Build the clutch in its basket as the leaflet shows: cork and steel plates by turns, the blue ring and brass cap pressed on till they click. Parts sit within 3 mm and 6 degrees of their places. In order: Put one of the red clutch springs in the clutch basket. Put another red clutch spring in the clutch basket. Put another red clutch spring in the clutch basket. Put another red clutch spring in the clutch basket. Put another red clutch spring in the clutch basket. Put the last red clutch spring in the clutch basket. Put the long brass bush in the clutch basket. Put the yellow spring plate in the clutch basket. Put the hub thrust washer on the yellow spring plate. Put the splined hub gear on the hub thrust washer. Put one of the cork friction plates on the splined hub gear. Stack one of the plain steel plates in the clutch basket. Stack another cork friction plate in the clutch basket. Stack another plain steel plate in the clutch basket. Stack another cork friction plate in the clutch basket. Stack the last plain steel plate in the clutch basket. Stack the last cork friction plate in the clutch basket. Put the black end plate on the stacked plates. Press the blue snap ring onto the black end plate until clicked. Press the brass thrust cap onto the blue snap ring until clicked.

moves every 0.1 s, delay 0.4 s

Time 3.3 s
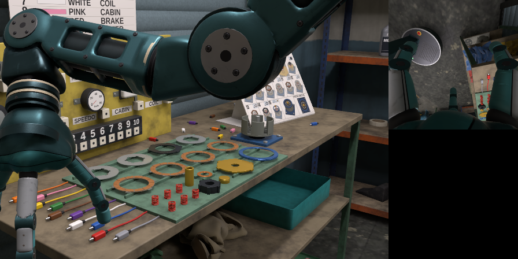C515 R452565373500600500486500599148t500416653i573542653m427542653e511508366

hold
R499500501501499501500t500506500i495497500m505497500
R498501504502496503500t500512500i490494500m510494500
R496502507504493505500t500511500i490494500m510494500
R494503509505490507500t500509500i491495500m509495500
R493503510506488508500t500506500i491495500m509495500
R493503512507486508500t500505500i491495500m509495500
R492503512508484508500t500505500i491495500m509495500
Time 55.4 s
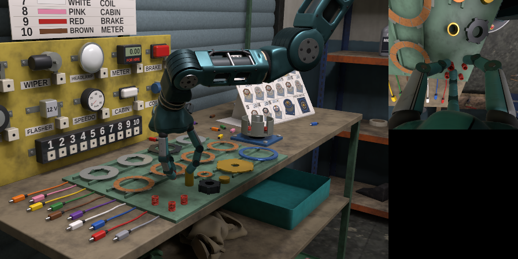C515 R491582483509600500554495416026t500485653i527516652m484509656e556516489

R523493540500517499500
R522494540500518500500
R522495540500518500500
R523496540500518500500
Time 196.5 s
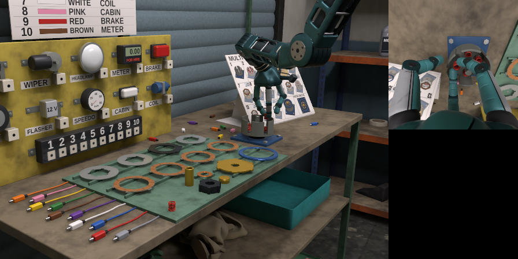C515 R565580607509600504408510462026t500469652i515509655m486508655e578521542

R500504500
R500503500
R500503500
hold
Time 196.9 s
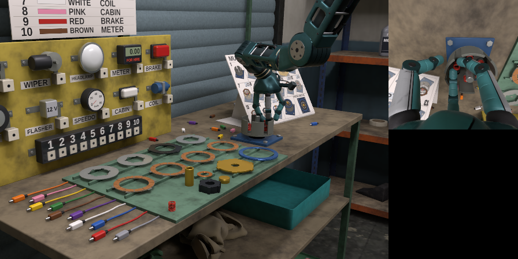C515 R565585607509600504408510462026t500469652i515509655m486508655e577520542

R500500500
hold
hold
R500501500
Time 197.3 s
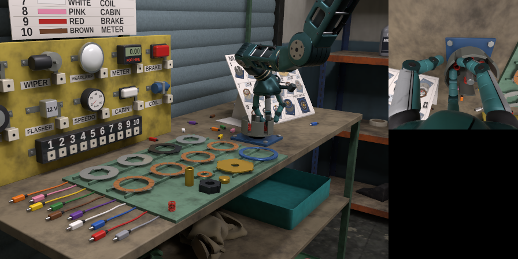C515 R565586607509600504408509462026t500469652i515509655m486508655e577520543

R500503500
hold
hold
hold
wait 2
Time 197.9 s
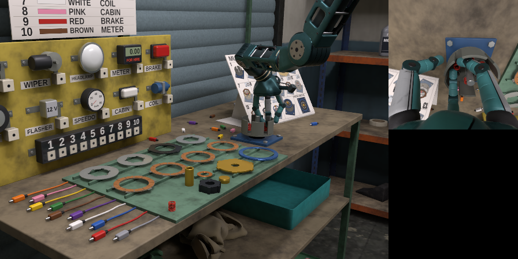C515 R565586607509600504408509462026t500469652i515509655m486508655e577520543

R500501500
hold
R500501500
hold
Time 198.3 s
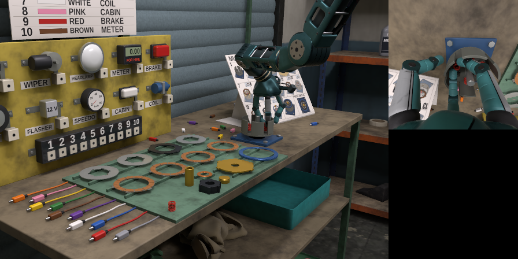C515 R565586607509600504408509462026t500469652i515509655m486508655e577520543

hold
hold
hold
Ri503502499m497502500
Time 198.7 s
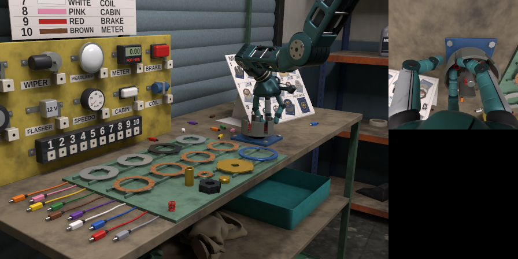C515 R565587607509600504408509462026t500469652i515509655m486508655e577520543

Ri503502500
hold
Ri503502500
Rm498501499
hold
Ri500500499
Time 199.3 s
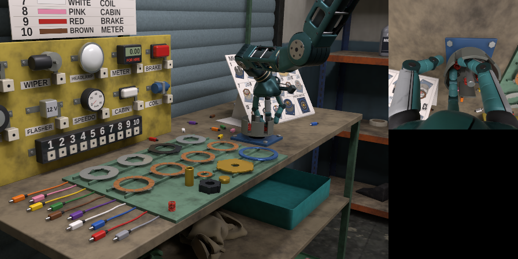C515 R565587607509600504408509462030t500469652i517510655m483510655e577520543

Ri499499498m500500499
hold
Ri499499499m500500499
hold
Rm499501500
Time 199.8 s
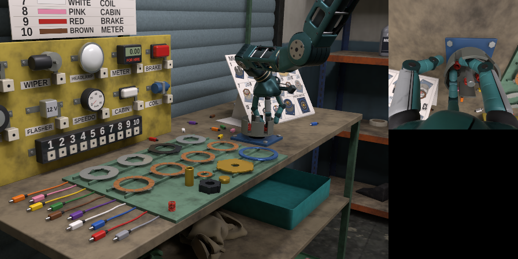C515 R565587607509600504408509462032t500469652i519511654m482510654e577520543

R500499500
R500492500
R500484499
R500477499
R500473498
R497476494499498500500
R494482488499495500500
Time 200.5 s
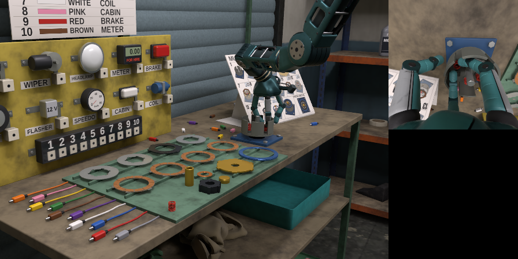C515 R565585607509600504408509462032t500469652i517510653m482511653e578521542

R489488479500492499500
R484492471500489499500
R480495462500486500500
R479497458500484500500
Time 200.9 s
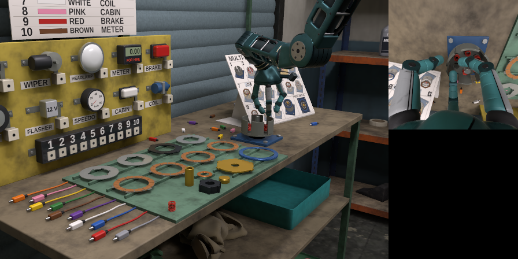C515 R564576606508600504409509461032t500469652i517510653m482511653e578521541

R478499456500483500500
R477501456499482500500
R477502456499482500500
R477503457499482501500
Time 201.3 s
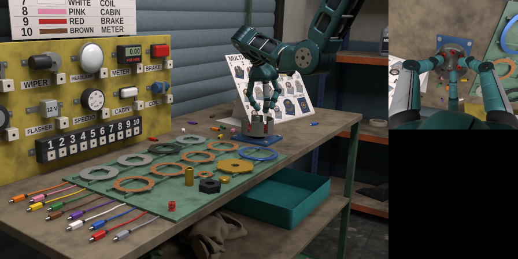C515 R557571593508600506417510445032t500469652i517510653m482511653e580527528

R477503457499481501500
R477503456499481500500
R477503456500481500500
R477504456499480501500
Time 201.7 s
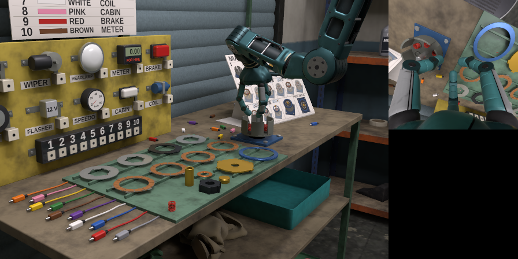C515 R547572575507599508434510426032t500469652i517510653m482511653e584530517

R477505457499480501500
R478505457499480500500
R477504457499480500500
R477504456499480500500
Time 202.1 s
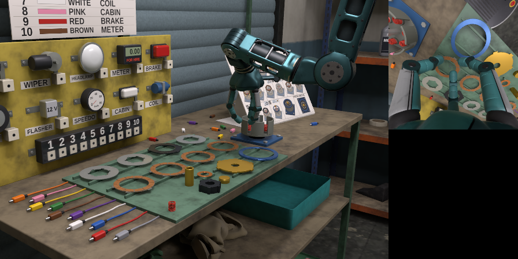C515 R538573557505599510456511411032t500469652i517510653m482511653e587531510

R477505456499480501500
R477505456499480501500
R477505457499481500500
R477504457499481500500
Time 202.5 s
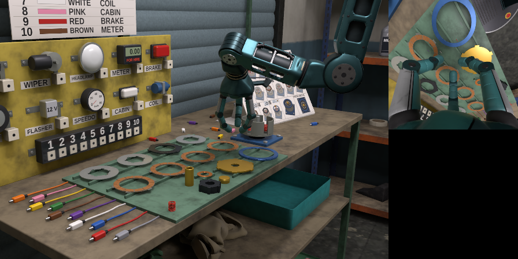C515 R528575539502600510484510402032t500469652i517510653m481511653e588531507

R476505457499481500500
R477505456499481500500
R477505456499481501500
R477505457499482501500
